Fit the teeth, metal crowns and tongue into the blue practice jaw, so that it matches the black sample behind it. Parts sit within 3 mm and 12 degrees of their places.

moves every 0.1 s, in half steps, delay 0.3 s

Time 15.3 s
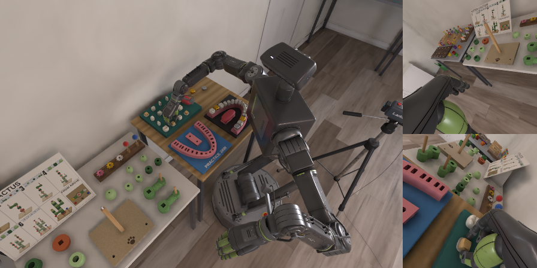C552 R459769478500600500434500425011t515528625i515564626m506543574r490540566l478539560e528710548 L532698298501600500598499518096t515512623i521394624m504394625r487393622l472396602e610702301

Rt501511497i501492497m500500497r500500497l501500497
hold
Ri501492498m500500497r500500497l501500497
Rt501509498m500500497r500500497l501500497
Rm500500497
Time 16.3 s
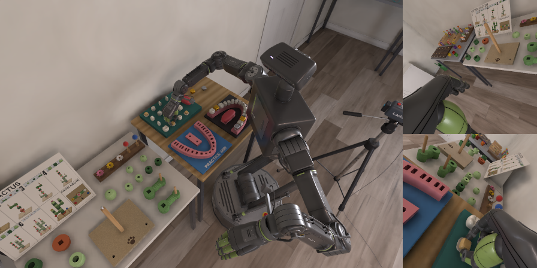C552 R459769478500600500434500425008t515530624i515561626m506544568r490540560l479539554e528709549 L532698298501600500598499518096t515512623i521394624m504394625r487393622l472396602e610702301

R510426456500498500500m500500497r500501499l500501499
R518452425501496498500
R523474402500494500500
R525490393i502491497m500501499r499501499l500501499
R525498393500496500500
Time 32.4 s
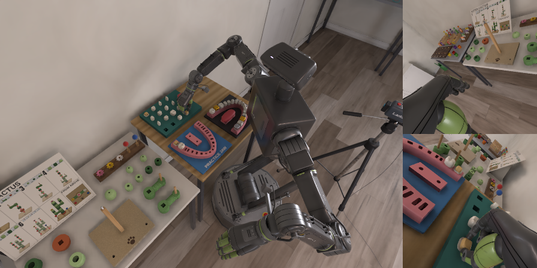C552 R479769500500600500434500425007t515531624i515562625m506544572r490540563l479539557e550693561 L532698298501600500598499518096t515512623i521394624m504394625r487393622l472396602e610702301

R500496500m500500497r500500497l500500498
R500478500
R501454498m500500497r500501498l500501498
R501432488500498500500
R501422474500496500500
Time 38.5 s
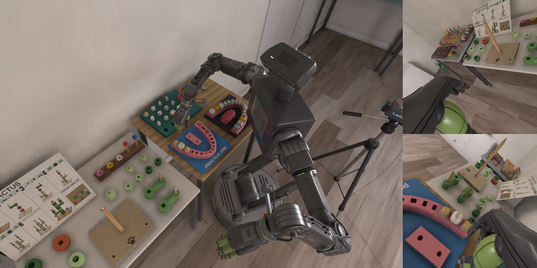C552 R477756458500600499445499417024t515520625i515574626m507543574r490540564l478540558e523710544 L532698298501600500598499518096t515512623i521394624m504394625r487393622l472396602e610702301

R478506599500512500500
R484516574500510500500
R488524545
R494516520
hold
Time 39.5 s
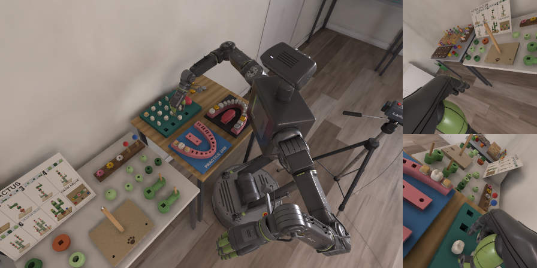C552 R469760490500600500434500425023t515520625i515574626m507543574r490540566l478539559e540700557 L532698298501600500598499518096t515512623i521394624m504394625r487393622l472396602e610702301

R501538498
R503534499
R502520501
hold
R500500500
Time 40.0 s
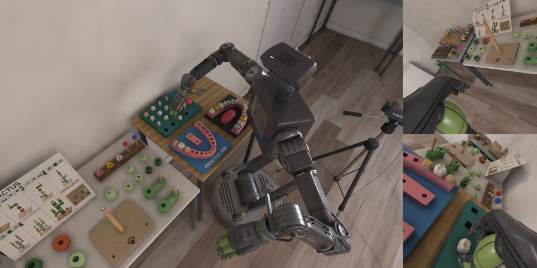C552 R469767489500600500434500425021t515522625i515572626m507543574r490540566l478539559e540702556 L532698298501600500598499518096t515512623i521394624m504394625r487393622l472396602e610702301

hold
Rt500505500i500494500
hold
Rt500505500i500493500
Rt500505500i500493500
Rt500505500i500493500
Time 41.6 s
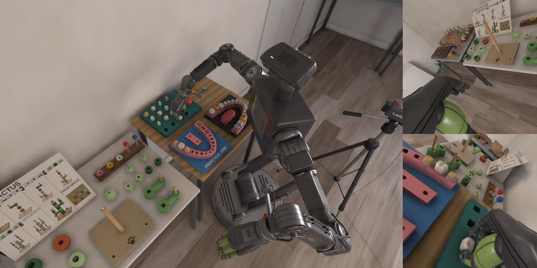C552 R470769489500600500434500425011t515528624i515563626m507544569r490540561l479540555e539703556 L532698298501600500598499518096t515512623i521394624m504394625r487393622l472396602e610702301

R502456501m500500497r500501498l500500498
R503436495500498500500
R508424481500494500500
R517436454500490500500i501491498m500501498r499501499l500501499e481492492
R526458426500486500500e469502486
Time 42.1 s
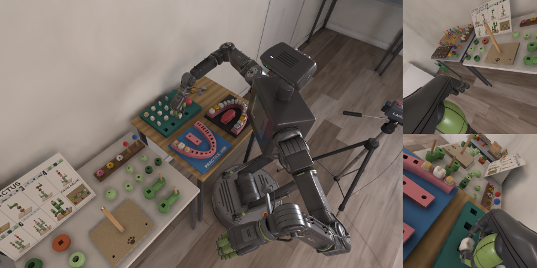C552 R470761488500600500435500424011t515528624i516563626m507544565r490541558l479540553e540700557 L532698298501600500598499518096t515512623i521394624m504394625r487393622l472396602e610702301

R530480409500484500500e456520475
R532494403500484500500r500501499e449530468
R535500403500484500500
R535498403500484500500
R534496404500484500500
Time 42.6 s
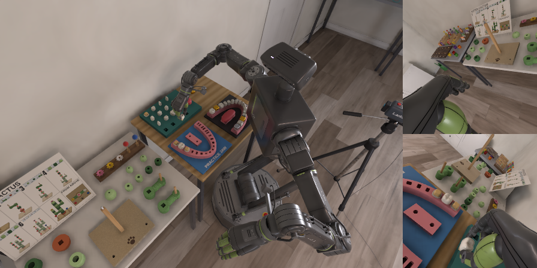C552 R475751472500600500443500418012t515528624i516563626m507545563r490542557l478541552e534701554 L532698298501600500598499518096t515512623i521394624m504394625r487393622l472396602e610702301

R535498403498484499500
R534500404497484501500
R532504408499484502500
R529514418499486502500
R525526435500490500500
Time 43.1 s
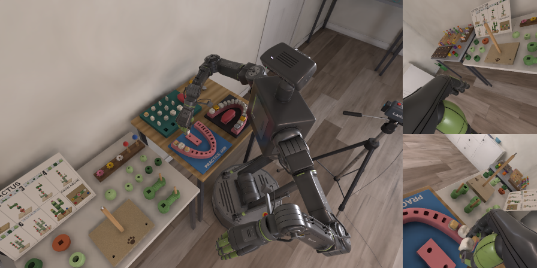C552 R484751445500600500456500410012t515528624i516563626m507545563r490542557l478541552e519710541 L532698298501600500598499518096t515512623i521394624m504394625r487393622l472396602e610702301

R515536464
R504536491
R501522503
hold
R501500503
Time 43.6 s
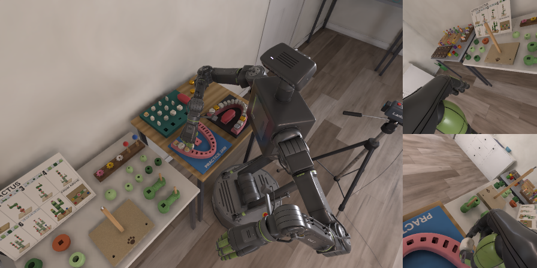C552 R490757427500600501465501406012t515528624i516563626m507545563r490542557l478541552e509718525 L532698298501600500598499518096t515512623i521394624m504394625r487393622l472396602e610702301

hold
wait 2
R503500502
R504504501498498499500
R503508499
R502510501
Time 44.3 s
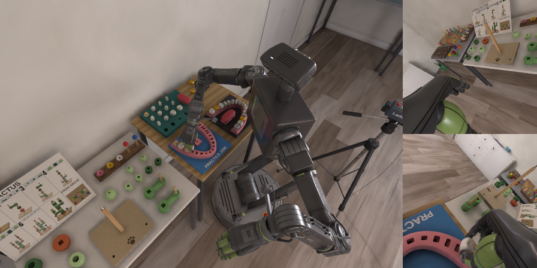C552 R490760428500600500465500406012t515528624i516563626m507545563r490542557l478541552e510720525 L532698298501600500598499518096t515512623i521394624m504394625r487393622l472396602e610702301

R502510501
R502508501
R502508501
R502510501
R502510501
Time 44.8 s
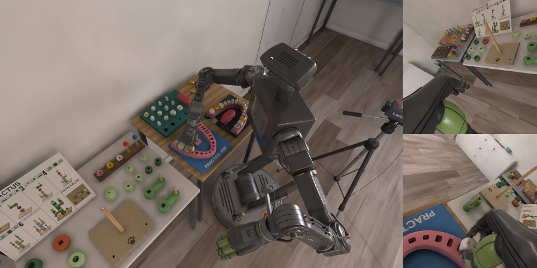C552 R490762427500600500466500406012t515528624i516563626m507545563r490542557l478541552e511721525 L532698298501600500598499518096t515512623i521394624m504394625r487393622l472396602e610702301

R501510503
R501510503
R501510503
R502506501
R502504501
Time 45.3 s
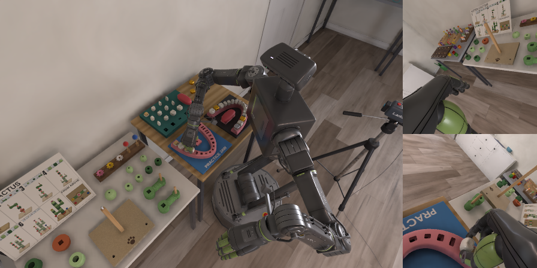C552 R490765427500600500466500406012t515528624i516563626m507545563r490542557l478541552e511722525 L532698298501600500598499518096t515512623i521394624m504394625r487393622l472396602e610702301

Rt502509498
hold
hold
Rt501505499i501495498
R501498503t500501500i500499500
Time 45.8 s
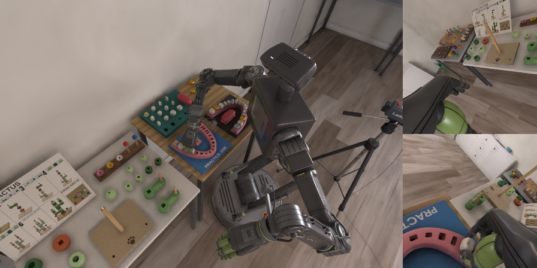C552 R490767427500600500466500406012t515528624i516563626m507545563r490542557l478541552e512723525 L532698298501600500598499518096t515512623i521394624m504394625r487393622l472396602e610702301

Rt500498500i500502500
R501494503t500496500i500504500
R501480503t500491500i500511500m500500502r500499502l500499501
R499464504i500510500m500499506r500497503e492480504
R487452523499504502500t500497500i500506500m500498507r500499506l500498505e496468517
R472450544500506500500i500500499m499499507l500500504
R458466566500510500500m499500505r500500504l500499503
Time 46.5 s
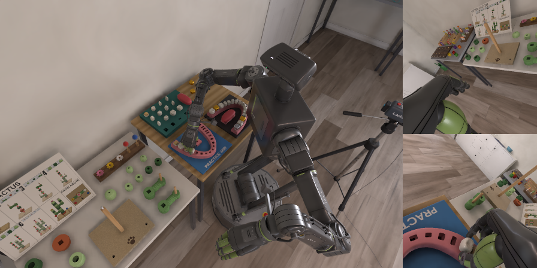C552 R490765427500600500466500406019t515523624i516568626m507545563r490542557l478541552e511722525 L532698298501600500598499518096t515512623i521394624m504394625r487393622l472396602e610702301

R446486579500514500500r500500502l500500502
R444498585500514500500i499500500m500500502r500500502
R444500585500514500500r500500502l501500502
R444500585500516500500m500500501r500500502
R442498584500516500500
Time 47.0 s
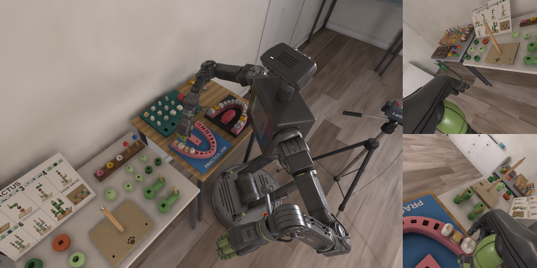C552 R482756440500600500459500409024t516520624i516573625m506543573r490540564l478539557e514714534 L532698298501600500598499518096t515512623i521394624m504394625r487393622l472396602e610702301

R442498584500516500500l500500501
R442500584500514500500
R444500585500514500500
R445500584500516500500
R446502579502516501500e509484511
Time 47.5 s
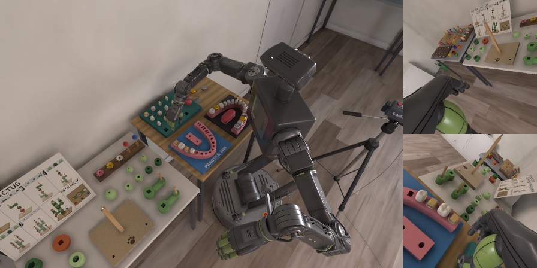C552 R466756463500600499446499416024t516520624i515574625m506543574r490540566l479539559e523709545 L532698298501600500598499518096t515512623i521394624m504394625r487393622l472396602e610702301

R451508571502512501500
R464514553500508500500
R480520532500504500500
R493514514
hold
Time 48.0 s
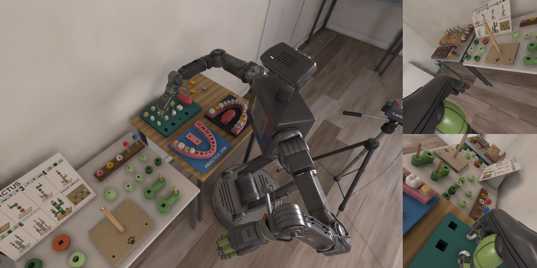C552 R452757484500600500436500424024t516520624i515574625m506543574r490540566l478539559e526706548 L532698298501600500598499518096t515512623i521394624m504394625r487393622l472396602e610702301

hold
hold
R501516498t500503500i501497500
R501534498t500508499i501493499m500500498r500500498l501500498
R504540498t499503500i500498500m500501500r500499500l501500500
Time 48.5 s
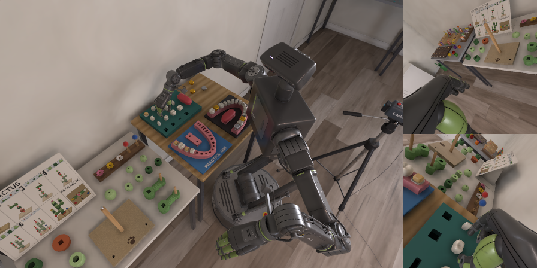C552 R449760488500600500434500425024t516520624i515574625m506543574r490540566l478539559e526707548 L532698298501600500598499518096t515512623i521394624m504394625r487393622l472396602e610702301

R504534498t499499500m500500501r500500501
R503520499r500500501
Rl500500501
Rt500499500
hold
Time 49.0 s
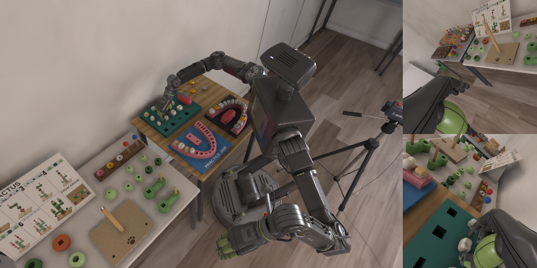C552 R449768488500600500434500425018t515524624i515571625m506544573r490540566l479539559e526710547 L532698298501600500598499518096t515512623i521394624m504394625r487393622l472396602e610702301

Rt500505500i500496500
hold
Rt500505500i500495500
Rt500504500i500495500
Rt500504500i500495500
Rt500504500i500495500
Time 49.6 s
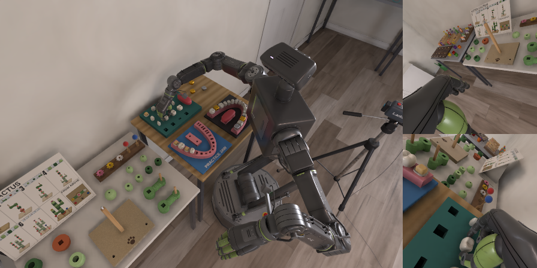C552 R449769488500600500434500425014t515526624i515568625m506543574r490540566l479539560e526710547 L532698298501600500598499518096t515512623i521394624m504394625r487393622l472396602e610702301

Rt500502499i500497499
Rt501507498i501493498m500500498r500500498l500500498
Rt501508498i501493498m500500497r500500497
Rt501509498i501492498m500500497l501500497
Rm500500497r500500497
Rm500500497r500500497l501501498
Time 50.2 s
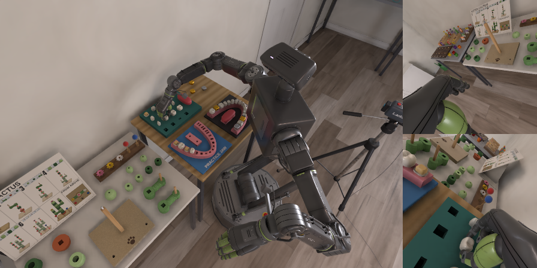C552 R449769488500600500434500425011t515528624i515565625m506543574r490540566l479539559e526710547 L532698298501600500598499518096t515512623i521394624m504394625r487393622l472396602e610702301

Rm500500497l500500498
R502496501m500500497r500500497l500500498
R502478501
R503456499m500500497r500501497l500501498
R507434493500498500500
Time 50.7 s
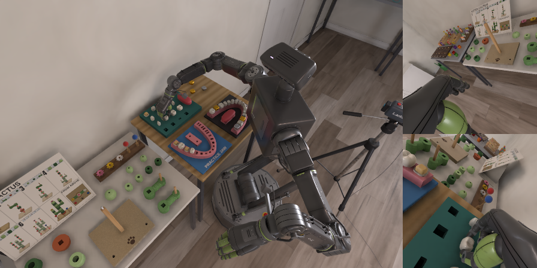C552 R449769488500600500434500425010t515529624i515565625m506543568r490540561l479540555e526710547 L532698298501600500598499518096t515512623i521394624m504394625r487393622l472396602e610702301

R515422481500494500500
R533436459500488500500m500501498r500501499l500501498
R552460438500484500500
R562480424500482500500
R565492419500480500500r499501499
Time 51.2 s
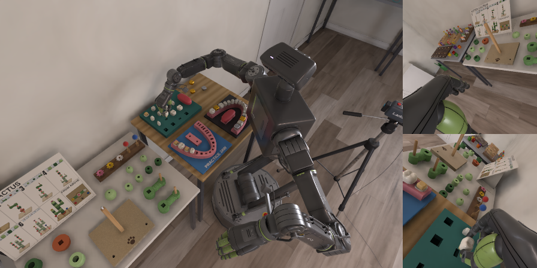C552 R453753483500600500438500422011t515529624i515565625m506544565r490541558l479541553e526706548 L532698298501600500598499518096t515512623i521394624m504394625r487393622l472396602e610702301

R566500417500480500500e481506485
R566500417500482500500
R566498417498482499500
R565498419498482499500
R566498417500482500500
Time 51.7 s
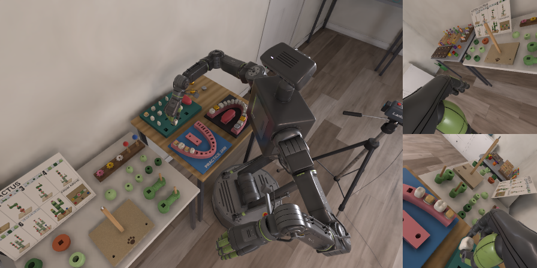C552 R468751463499600500451500413011t515529624i515565625m506544564r490542557l478541551e524707546 L532698298501600500598499518096t515512623i521394624m504394625r487393622l472396602e610702301

R565498419500480500500
R565500419498480499500
R563502422498482499500
R557512430500486500500
R547524442500488500500
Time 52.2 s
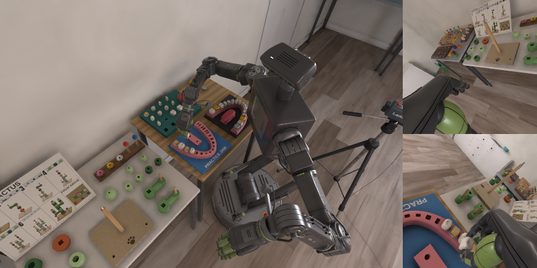C552 R487751438500600500468500405011t515529624i515565625m506544564r490542557l478541551e513713534 L532698298501600500598499518096t515512623i521394624m504394625r487393622l472396602e610702301

R528536466e491520474
R508540491
R501524503
R501508506
hold
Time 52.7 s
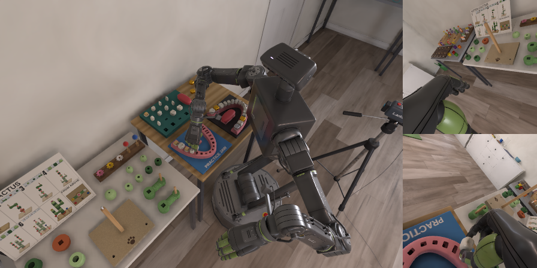C552 R496757425500600501477501403011t515529624i515565625m506544564r490542557l478541551e508718524 L532698298501600500598499518096t515512623i521394624m504394625r487393622l472396602e610702301

R502498501
hold
R502502501
R503504502497500501500
R503508502
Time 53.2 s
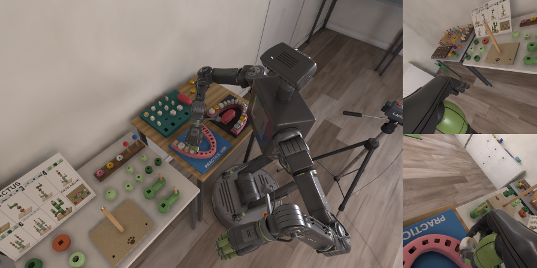C552 R496760426500600500477500403011t515529624i515565625m506544564r490542557l478541551e509719524 L532698298501600500598499518096t515512623i521394624m504394625r487393622l472396602e610702301

R501508503
R501510503
R502510501
R502510501
R501508503
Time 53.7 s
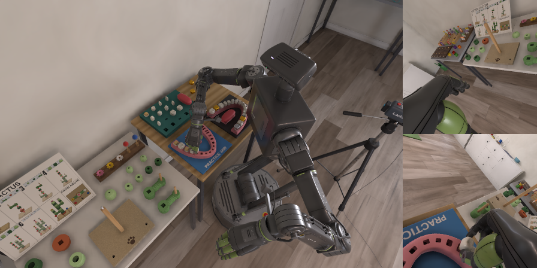C552 R497762426500600499477499403011t515529624i515565625m506544564r490542557l478541551e510721525 L532698298501600500598499518096t515512623i521394624m504394625r487393622l472396602e610702301

R501508503
R501510503
R502510501
R502510501
R502506501
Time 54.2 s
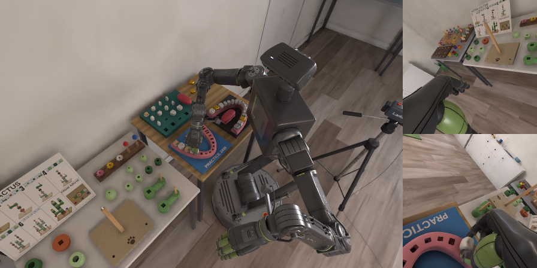C552 R497765426500600499477499403011t515529624i515565625m506544564r490542557l478541551e511722525 L532698298501600500598499518096t515512623i521394624m504394625r487393622l472396602e610702301

R502504501
hold
hold
R501498503
Rt500508498r500501500
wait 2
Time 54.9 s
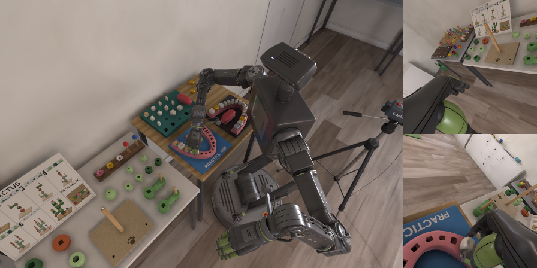C552 R497767426500600499477499403011t515529624i515564625m506544564r490542557l478541551e511723525 L532698298501600500598499518096t515512623i521394624m504394625r487393622l472396602e610702301

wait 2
Rt500504499i500496499
R500496500t501500500i500499500
Rt500498500i500502500
R502492501t500496500i500504500
R501478503t500493500i500508500m500500502r500500502l500499501
R498460506t500493500m500498504r500498503l500499504
R478452521500504500500t500496500m500499507r500499503l500499503
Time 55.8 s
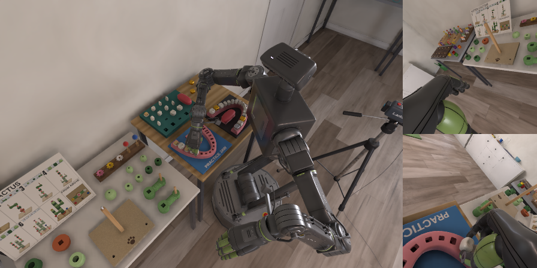C552 R497766425500600499477499403014t515526624i515567625m506544564r490543557l478541551e511722525 L532698298501600500598499518096t515512623i521394624m504394625r487393622l472396602e610702301

R455452542500508500500m500499507r500497504l501499506
R437470561501512498500m500501506r500498504l501499504
R425488570500516500500l501499504
R420496574500516500500r500500502
R419498573500516500500r500500502
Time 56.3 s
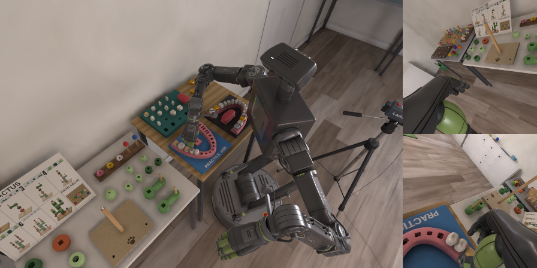C552 R488756433500600500472500404023t515520624i515573626m506543572r490540562l479539557e512716530 L532698298501600500598499518096t515512623i521394624m504394625r487393622l472396602e610702301

R420498571500518500500l500500501
R419500573502518501500r500500502
R420500574502516501500r500501501
R421500572500516500500
R421498572500518500500
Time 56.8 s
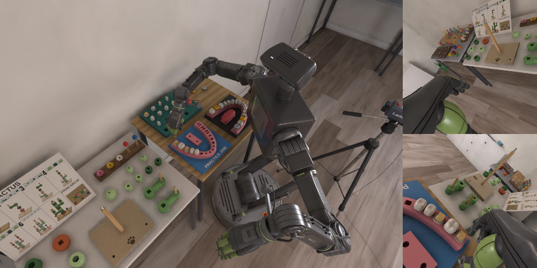C552 R468756450500600499458500409024t515520624i515574626m506544574r490540565l479539559e516712537 L532698298501600500598499518096t515512623i521394624m504394625r487393622l472396602e610702301

R419498573502518501500
R420500574502518501500e490492493
R421500572500518500500e487488491
R424502569500516500500e484494484
R431506562502514501500
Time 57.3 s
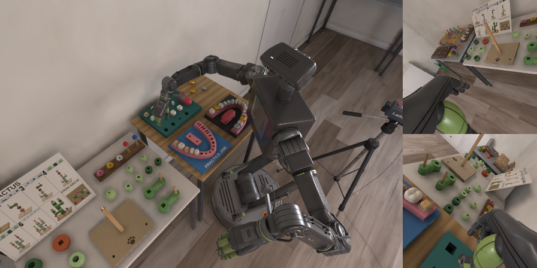C552 R447756470501600500444500417024t515520624i515574626m506544574r490540566l478539560e517710539 L532698298501600500598499518096t515512623i521394624m504394625r487393622l472396602e610702301

R450514545501510503500
R471520529
R488516514
hold
hold
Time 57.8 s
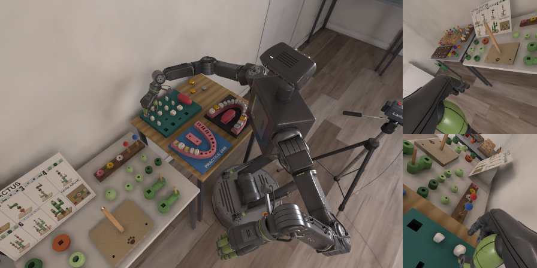C552 R429759486500600500435500424024t515520624i515574626m506544574r490540566l478539560e512710534 L532698298501600500598499518096t515512623i521394624m504394625r487393622l472396602e610702301

hold
R503516502t500502500i500497500
R504532501t501507499i501493499m500500499r500500498l501500498
R504540501t500502500i500498500m500500501r500500501l501500500
R503534502t500506499i500494499m500500499r500500499l500500499
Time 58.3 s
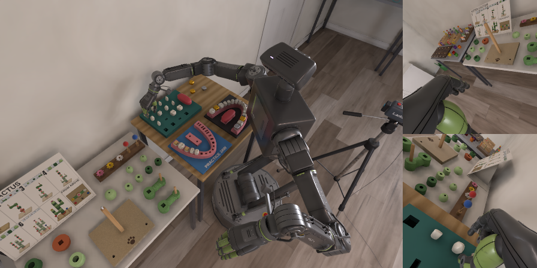C552 R428760486500600500434500424024t515520624i515574626m506544574r490540566l478539560e512711533 L532698298501600500598499518096t515512623i521394624m504394625r487393622l472396602e610702301

R504520501t500499500i500499500m500500501r500500501l500500501
R503504499t500505499i500494499m500500499r500500499l500500499
Rt500498501i500502501m500500501r500500501l500500501
hold
Rt500502501i500497501
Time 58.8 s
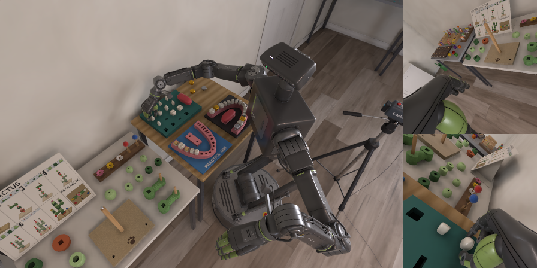C552 R429768486500600500434500424014t515527624i516566625m506544573r490540565l479539559e513714533 L532698298501600500598499518096t515512623i521394624m504394625r487393622l472396602e610702301

Rt500505500
Rt500506500i500493500
Rt500505500i500493500
Rt500505500i501493500
Rt500503499i500494498l501500499
Rt500508497i501491496m500500497r500500497l501500497
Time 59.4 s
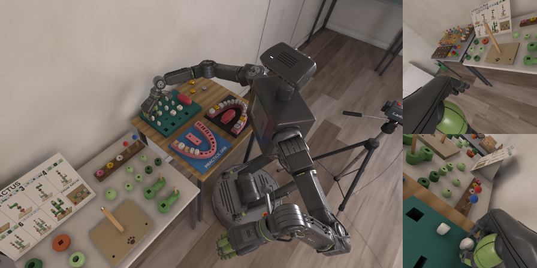C552 R429768486500600500434500424010t515529624i516564626m507544574r490540566l478539560e513714533 L532698298501600500598499518096t515512623i521394624m504394625r487393622l472396602e610702301

hold
Rt501511497i502490497m500500497r500500497
Rm500500497r500500497l501500497
Rt501510498m500500497
hold
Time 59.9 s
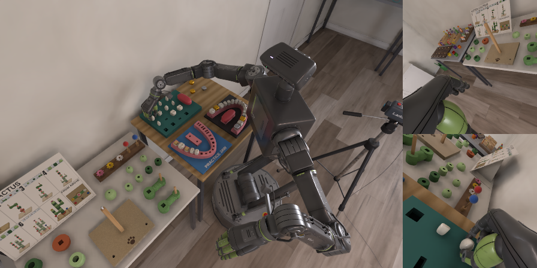C552 R429768486500600500435500424008t515530624i515561625m507544572r490540564l479539558e513714532 L532698298501600500598499518096t515512623i521394624m504394625r487393622l472396602e610702301

Ri501489497m500500497r500500497l500500498
R502494501
R501476503
R502452501m500500497r500501498l500501499
R512430493500496500500
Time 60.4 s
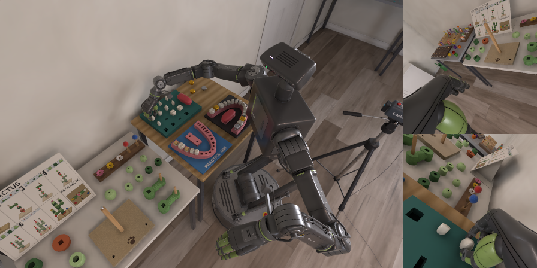C552 R429768486500600500434500424008t515530624i516561626m507544568r490540561l479539555e513714533 L532698298501600500598499518096t515512623i521394624m504394625r487393622l472396602e610702301

R527420482500492500500
R549436463500486500500m500501498r499501499l500501499
R572462445501480498500e514484522
R584484434501478498500e515490520
R587494429500478500500r500502499
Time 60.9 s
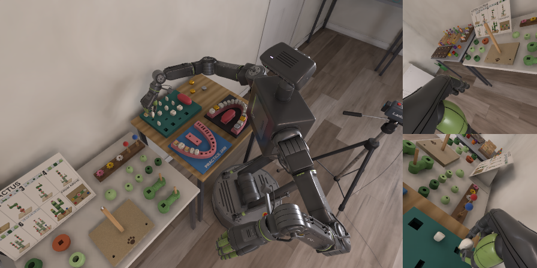C552 R431755484500600500437500423008t515530625i515561626m507544565r490541558l479540553e513709535 L532698298501600500598499518096t515512623i521394624m504394625r487393622l472396602e610702301

R589500430498478499500
R588500432498478499500
R589498430498478499500
R589498430498478499500
R589498430498478499500
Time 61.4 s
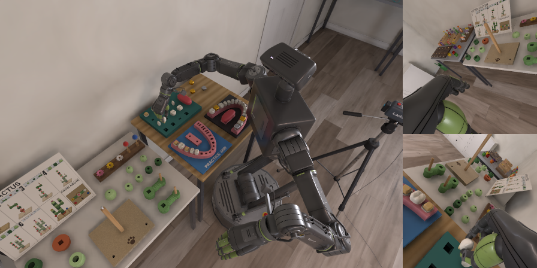C552 R452750467500600501453500412008t515530625i515561626m507545563r490543557l478541552e517708540 L532698298501600500598499518096t515512623i521394624m504394625r487393622l472396602e610702301

R588498432500478500500
R586498431500478500500
R586498431498478499500e475506469
R588500432499478497500e473510462
R584500434500480500500e472516456
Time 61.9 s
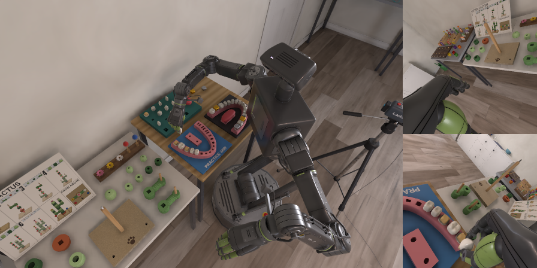C552 R476750448500600500471500404008t515530625i515561626m507545563r490543556l478541552e515710537 L532698298501600500598499518096t515512623i521394624m504394625r487393622l472396602e610702301

R578512439500482500500
R565524450498486499500
R539534471498492499500
R515540493
R501526503
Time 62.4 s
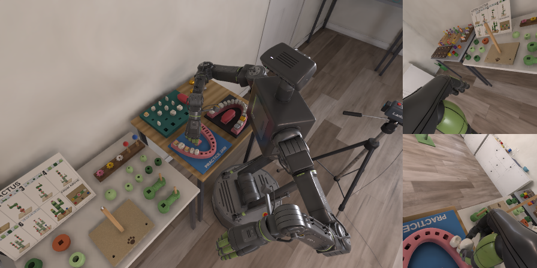C552 R500753427500600501492501400008t515530625i515561626m507545563r490543556l478541552e508716525 L532698298501600500598499518096t515512623i521394624m504394625r487393622l472396602e610702301

R499510504
hold
R502498501
hold
R502500501
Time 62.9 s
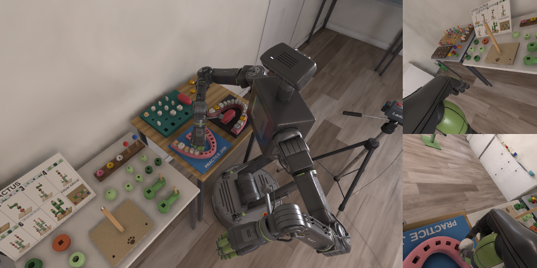C552 R503759425500600500494500400008t515530625i515561626m507545563r490543556l478541552e509719524 L532698298501600500598499518096t515512623i521394624m504394625r487393622l472396602e610702301

R503504499497500501500
R503508499
R502510501
R501510503
R501510503
R501510503
